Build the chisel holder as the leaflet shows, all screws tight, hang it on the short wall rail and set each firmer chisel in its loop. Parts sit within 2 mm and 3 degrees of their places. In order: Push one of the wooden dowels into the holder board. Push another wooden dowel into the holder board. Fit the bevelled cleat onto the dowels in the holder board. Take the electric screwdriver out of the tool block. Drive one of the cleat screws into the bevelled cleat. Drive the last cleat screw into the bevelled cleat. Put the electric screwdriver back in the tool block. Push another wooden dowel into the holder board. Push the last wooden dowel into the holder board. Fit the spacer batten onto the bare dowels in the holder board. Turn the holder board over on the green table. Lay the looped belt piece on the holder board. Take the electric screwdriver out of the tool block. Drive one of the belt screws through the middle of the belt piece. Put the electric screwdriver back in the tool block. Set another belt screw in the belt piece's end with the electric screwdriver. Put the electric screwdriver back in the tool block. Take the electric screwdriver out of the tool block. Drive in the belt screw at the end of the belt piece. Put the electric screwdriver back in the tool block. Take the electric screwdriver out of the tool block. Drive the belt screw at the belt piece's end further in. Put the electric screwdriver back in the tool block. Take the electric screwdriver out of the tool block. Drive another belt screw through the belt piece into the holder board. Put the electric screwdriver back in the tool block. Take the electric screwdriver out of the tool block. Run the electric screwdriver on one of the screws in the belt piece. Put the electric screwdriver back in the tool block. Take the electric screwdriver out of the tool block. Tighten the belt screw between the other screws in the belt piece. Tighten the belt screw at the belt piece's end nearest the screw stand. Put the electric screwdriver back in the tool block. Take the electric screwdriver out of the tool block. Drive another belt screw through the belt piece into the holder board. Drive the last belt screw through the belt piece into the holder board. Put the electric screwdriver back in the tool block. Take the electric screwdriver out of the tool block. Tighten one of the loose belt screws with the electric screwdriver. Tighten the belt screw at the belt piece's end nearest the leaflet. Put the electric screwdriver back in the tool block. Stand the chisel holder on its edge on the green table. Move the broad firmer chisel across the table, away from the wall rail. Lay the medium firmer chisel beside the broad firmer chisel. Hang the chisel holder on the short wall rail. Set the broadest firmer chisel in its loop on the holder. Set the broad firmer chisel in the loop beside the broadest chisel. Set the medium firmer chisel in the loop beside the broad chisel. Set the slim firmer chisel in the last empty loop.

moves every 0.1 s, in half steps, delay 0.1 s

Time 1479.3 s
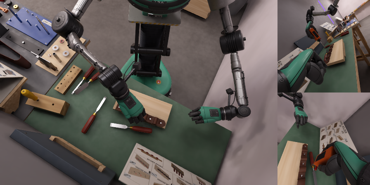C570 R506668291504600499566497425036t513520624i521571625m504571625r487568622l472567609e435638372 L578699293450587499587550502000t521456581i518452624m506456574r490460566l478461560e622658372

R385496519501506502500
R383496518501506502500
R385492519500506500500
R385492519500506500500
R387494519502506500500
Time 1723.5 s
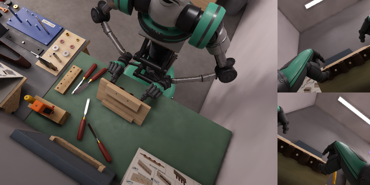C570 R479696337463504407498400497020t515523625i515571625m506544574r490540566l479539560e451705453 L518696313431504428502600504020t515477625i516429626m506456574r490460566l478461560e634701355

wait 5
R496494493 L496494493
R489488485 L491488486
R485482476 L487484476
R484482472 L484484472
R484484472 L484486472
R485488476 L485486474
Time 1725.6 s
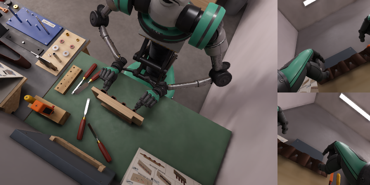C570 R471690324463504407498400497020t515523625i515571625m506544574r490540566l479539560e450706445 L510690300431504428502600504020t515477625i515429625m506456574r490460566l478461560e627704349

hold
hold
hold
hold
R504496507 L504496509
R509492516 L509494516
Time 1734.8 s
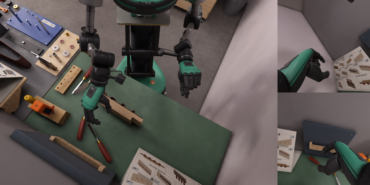C570 R476657281525589463431489428042t515519624i524575625m506576625r490540566l479539560e450672376 L557652305501547412499588547020t515477625i515429625m506456574r490460566l478461560e590685429

R491588477519512482500e504506509
R492602482513508487500e495512519
R488608481510506492500e493514521
R484606474506504493500e498512516
R478598460505504495500e493500503
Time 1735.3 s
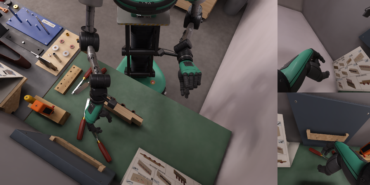C570 R474682276534590473425509434042t515518624i524575625m506576625r490540566l479539560e449673378 L557652305501547412499588547020t515477625i515429625m506456574r490460566l478461560e590685429

R469586446503504497500e493488484
R459564429500502498500e498474465
R457548420
R469546431
R486552454e509472469
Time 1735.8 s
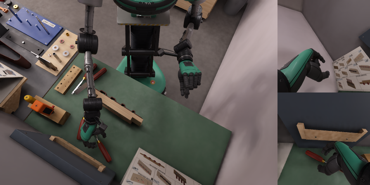C570 R465701259537590475424513436042t515518624i524575625m506576625r490540566l479539560e449668372 L557652305501547412499588547020t515477625i515429625m506456574r490460566l478461560e590685429

R497536479
hold
hold
R500496500500500500500
hold
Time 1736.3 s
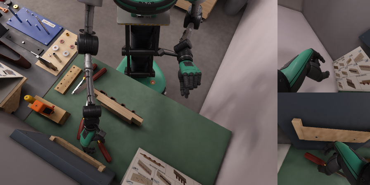C570 R464707255536590475424512436042t515518624i524575625m506576625r490540566l479539560e450665368 L557652305501547412499588547020t515477625i515429625m506456574r490460566l478461560e590685429

hold
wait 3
R502500499
hold
hold
R500498500
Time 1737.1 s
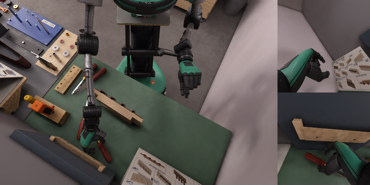C570 R464707255536590475424513436042t515518624i524575625m506576625r490540566l479539560e450664368 L557652305501547412499588547020t515477625i515429625m506456574r490460566l478461560e590685429

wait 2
R503536495500506500500
R507570489500510500500
R508572492500508500500
R507548496
R504524499
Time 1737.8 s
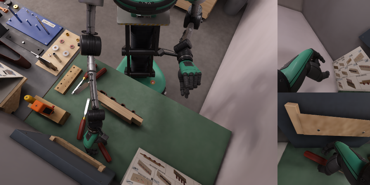C570 R465718253535590473422513439042t515518624i524575625m506576625r490540566l479539560e454663366 L557652305501547412499588547020t515477625i515429625m506456574r490460566l478461560e590685429

hold
hold
hold
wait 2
Rt500503500i500498500m500497500
Rt500505500i500495500m500495500
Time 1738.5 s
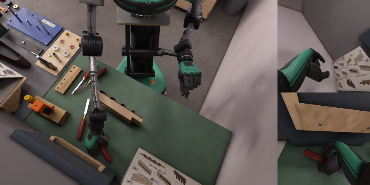C570 R466721253535590473421513440042t515518624i524575625m507575625r490540566l479539560e456663366 L557652305501547412499588547020t515477625i515429625m506456574r490460566l478461560e590685429

Rt500505500m500495500
Rt500505500i500495500m500495500
Rt500504500i500495500m500495500
Rt500504500i500495500m500495500
Rt500504500i500495500m500495500
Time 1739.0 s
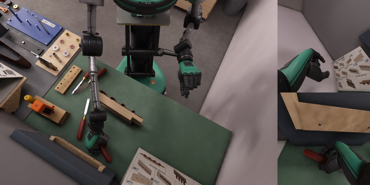C570 R466721253535590473421513440027t515525624i524567625m507567625r490540566l479539560e456663366 L557652305501547412499588547020t515477625i515429625m506456574r490460566l478461560e590685429

Rt500499500i500495500m500499500
Rt501508498i499497499m499497498r500500499
Rt502517495i499494498m499493497r500500497l501500498
Rt502525492i498491497m499490496l501500497
Rt502522493r500500497
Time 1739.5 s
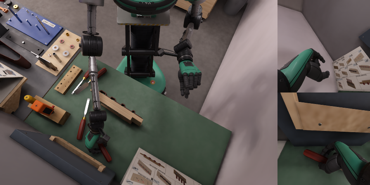C570 R466721253535590473421513440022t515528624i524565625m506565625r490540564l479539558e456663366 L557652305501547412499588547020t515477625i515429625m506456574r490460566l478461560e590685429

Ri499489496m500489496r500500497l501500497
Rr500500497
Rr500500497l500500498
R500496500t502522493r500500497l500500498
R500488502
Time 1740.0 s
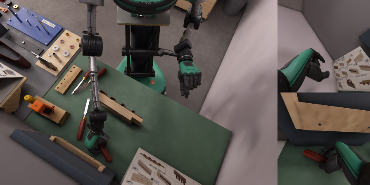C570 R466721253535590473421513440022t515528624i524565625m506565625r490540560l479539554e456663366 L557652305501547412499588547020t515477625i515429625m506456574r490460566l478461560e590685429

R497474503r500501498l500501498
R496442516e470514516
R498416526e460518524
R501436523500500500500r499501499l500501499e474512516
R502474511
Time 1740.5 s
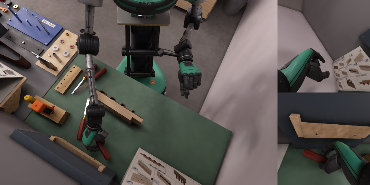C570 R465708257535590472421512440021t515528624i524565625m506565625r491541558l479540552e450665369 L557652305501547412499588547020t515477625i515429625m506456574r490460566l478461560e590685429

hold
Rr500501499l500501499
hold
hold
hold
R507454512 L525512498515502499500
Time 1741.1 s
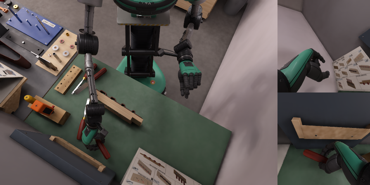C570 R465707257535590473421513440021t515528624i524565625m506565625r490542556l478541551e449666370 L557652305501547412499588547020t515477625i515429625m506456574r490460566l478461560e590685429

R513410524 L549524493531504499500
R518390529498498501500 L561526492537504498500
R522396530497496505500 L561528492539504499500
R527400533492492508500e485498501 L561528492539504499500
R536406541490488510500e485500505 L560528491537504498500
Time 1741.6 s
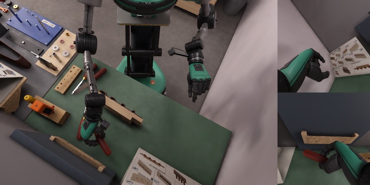C570 R469688263534590472421510439021t515528624i524565625m506565625r490542556l478542551e447666371 L568659303499566425501575566020t515477625i515429625m506456574r490460566l478461560e610678423

R551428555487486513500 L558528491537504498500
R566450569484484515500 L558528489539504499500
R578476580484484515500 L560528489539504499500
R583492585484484515500 L560528489539504501500
R583500587484484515500 L560528489537502500500
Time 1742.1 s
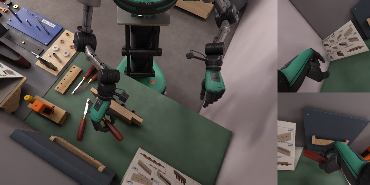C570 R483671277527589464429493430021t515528624i524565625m506565625r490542556l478542551e445670376 L584667301498588452505548588020t515477625i515429625m506456574r490460566l478461560e628663416

R581500586484484515500e498522536 L554528490535502500500
R579502586484484515500e497518530 L534518496523502499500
R579502586484482515500
R581502586484482515500
R579500584482484514500
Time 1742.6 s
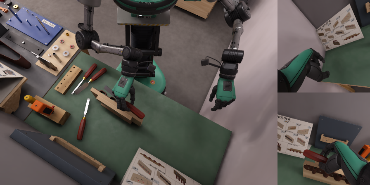C570 R503672299520587454442473423021t515528624i524564625m506565625r490542556l478542551e446676385 L594673300498597474507526596020t515477625i515429625m506456574r490460566l478461560e633654410

R578512582482484514500
R573528576484484515500e510512519
R555560554487486511500e499510520
R534590528490490508500e488508526
R518610510494492507500e484508527
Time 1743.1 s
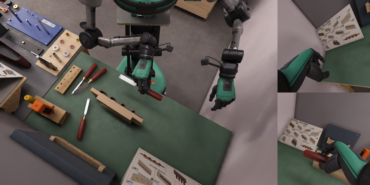C570 R522678318516581444457455422021t515528624i524564625m506565625r490542556l478542551e448680390 L594673300498597474507526596020t515477625i515429625m506456574r490460566l478461560e633655410

R508612500495494505500e487504522
R503602495497496503500e492504517
R502588492498498501500e497504512
R500582492e501504506
R496576491
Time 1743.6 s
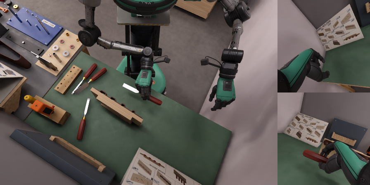C570 R525705318515579441463449422021t515528624i524564625m506565625r490542556l478542551e446681395 L594673300498597474507526596020t515477625i515429625m506456574r490460566l478461560e633654410

R496558493
R499540498
R500522502
R500512502
R500508500
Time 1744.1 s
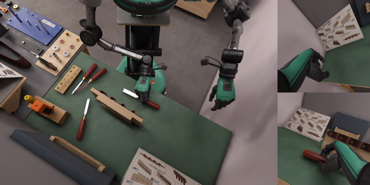C570 R524719316515579441463449422021t515528624i524564625m506565625r490542556l478542551e448682397 L594673300498597474507526596020t515477625i515429625m506456574r490460566l478461560e633655410

R500506500
R498502500
R498500500
hold
hold
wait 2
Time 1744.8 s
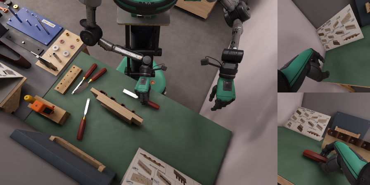C570 R524720316515579441463449422021t515528624i524564625m506565625r490542556l478542551e448682397 L594673300498597474507526596020t515477625i515429625m506456574r490460566l478461560e633655410

R500500500t502517495i498492498m500492497r500501500
Rt501506499i499497499m500497499
Rt500499500i500501500m500501500r500499500
Rm500501500r500499500
Rt500498500i500501500m500501500
Rt500497500i500502500m500502500
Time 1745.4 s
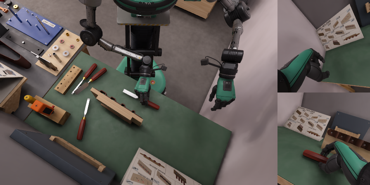C570 R524720316515579441463449422024t515528624i524567625m507567625r490542556l478541551e448682397 L594673300498597474507526596020t515477625i515429625m506456574r490460566l478461560e633655410

Rt500493500i500505500m500506500r500500501l500499501
Rt500488500i500508500m500509499r500498503
Rt500486501i500507500m500507500r500499506l501498505
Rt499486501l501499504
Rt499486501r500500503
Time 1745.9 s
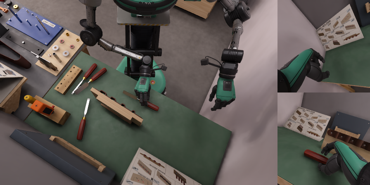C570 R524720316515579441463449422038t516523623i524575625m507576625r490540561l479539554e448682397 L594673300498597474507526596020t515477625i515429625m506456574r490460566l478461560e633655410

Rt499486501r500500502l500501503
Rt499486501r500500502l500500503
Rt498486501r500500502
Rt498485501r500500502
Rt498485501r500500502l500500501
Rt498485501
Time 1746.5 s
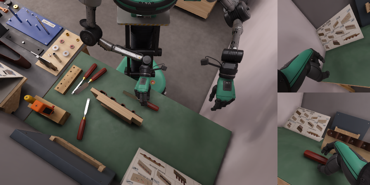C570 R524719316515579441463449422042t516520624i524576625m507576625r490540565l478540559e448682397 L594673300498597474507526596020t515477625i515429625m506456574r490460566l478461560e633655410

Rt498485501
Rt498484500
R501506504t497484500
R501490506t497483500
R498472510501498502500
R491454510507496506500
R487440513512494509500t500505500e474488490
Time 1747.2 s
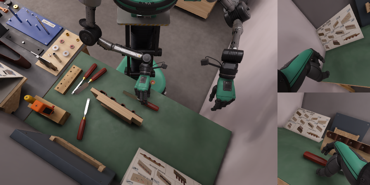C570 R524715317515580442464450421057t513504624i524576625m507576625r490540566l478540559e447682397 L594673300498597474507526596020t515477625i515429625m506456574r490460566l478461560e633655410

R480430514520490513500t502512500e469484483
R478422515525488516500t502512500e472484479
R476420515529486517500e479484477
R476424515527486516500t500503500e488484473
R485452511516492512500
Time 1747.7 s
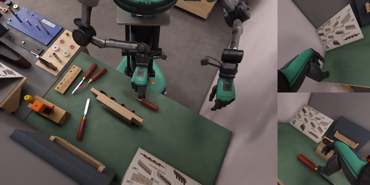C570 R518697322509591461478463410045t515516624i524576625m507576625r490540566l478540559e440679393 L594673300498597474507526596020t515477625i515429625m506456574r490460566l478461560e633655410

R495482505t500501500
R500498500502500500500
hold
hold
hold
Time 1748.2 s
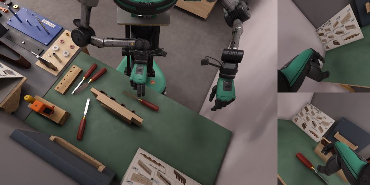C570 R517693323507594466481467407044t515517624i524576625m507576625r490540566l478540559e439678391 L594673300498597474507526596020t515477625i515429625m506456574r490460566l478461560e633655410

R494456507
R489412512
R488390516e512486468
R488400516
R491436510
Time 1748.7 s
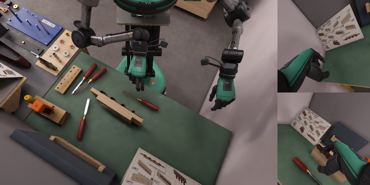C570 R515676326507593465481467407044t515517624i524576625m507576625r490540566l478540559e441676387 L594673300498597474507526596020t515477625i515429625m506456574r490460566l478461560e633655410

R497476503
hold
hold
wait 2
B499501505
B497502519
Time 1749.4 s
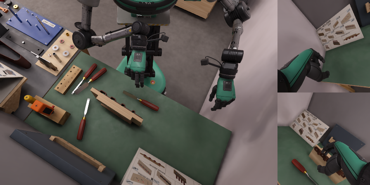C570 R514671327507594466481467407044t515517624i524576625m507576625r490540566l478540559e442675384 L594673300498597474507526596020t515477625i515429625m506456574r490460566l478461560e633654410

B493505536
B490507551
B488509560
L503498503 B488508562
B489508556
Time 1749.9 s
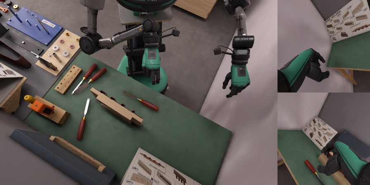C570 R533671332512594467497467406044t515517624i524576625m507576625r490540566l478540559e452675378 L617673319502597474491526596020t515477625i515429625m506456574r490460566l478461560e637654430

B492506544
B496504526
hold
hold
hold
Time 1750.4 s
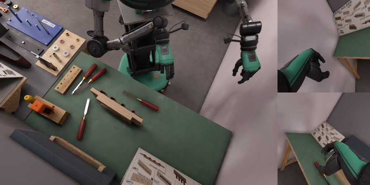C570 R545671337516594469507467406044t515517624i524576625m507576625r490540566l478540559e461675374 L630673333505596474481526595020t515477625i515429625m506456574r490460566l478461560e638654449

hold
hold
R469498485502516499500
R438500465507530497500
R422500457509536496500
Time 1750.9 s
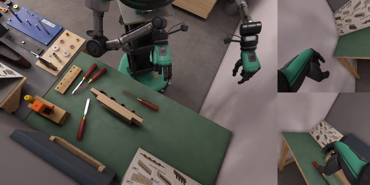C570 R541670335514594469499468405044t515517624i524576625m507576625r490540566l478540559e460675374 L630673333505597474481526595020t515477625i515429625m506456574r490460566l478461560e638654449

R422500457507538496500
R421498459507538497500e477496501
R423498460507538497500e480494497
R423498460509538498500e493504511
R425498460509538498500e520526539
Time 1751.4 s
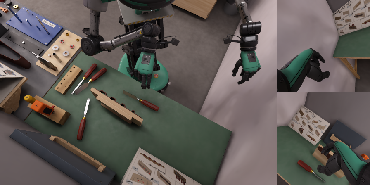C570 R520670324508596472467476409044t515517624i524576625m507576625r490540566l478540559e454675376 L630673333505597474481526595020t515477625i515429625m506456574r490460566l478461560e638655449

R423498460507538497500e541536553
R421500459507538497500e548534548
R421502459506538499500e550524532
R423500460508538500500e551514518
R424500458509538498500e548504505
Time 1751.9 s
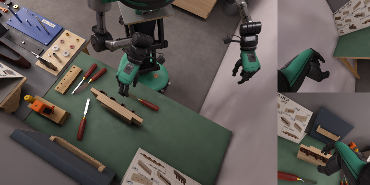C570 R500670314503597478438484423044t515517624i524576625m507576625r490540566l478540559e463682386 L630673333505597474481526595020t515477625i515429625m506456574r490460566l478461560e638655449

R424500456507538497500e542498495
R422500457506538499500e538494486
R422502457506536499500e532490477
R424508458507536497500e521488472
R424516458507538497500e509486469
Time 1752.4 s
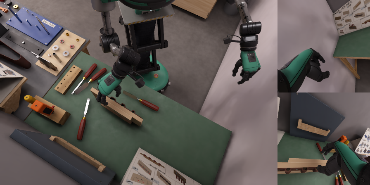C570 R479671303499599485415491447044t515517624i524576625m507576625r490540566l478540559e473681384 L630673333505597474481526595020t515477625i515429625m506456574r490460566l478461560e638654449

R422526457507538497500
R421536459507538497500
R421548459507538497500
R421554459506536499500
R422560457506536499500
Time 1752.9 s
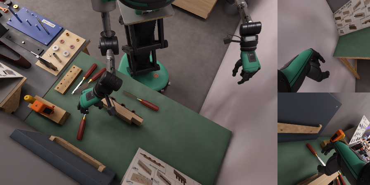C570 R459681293499600493402497479044t515517624i524576625m507576625r490540566l478540559e474677376 L630673333505597474481526595020t515477625i515429625m506456574r490460566l478461560e638655449

R422564457507536497500
R423566460507536497500
R430568463505532497500
R451580472502522499500
R473584484502512500500
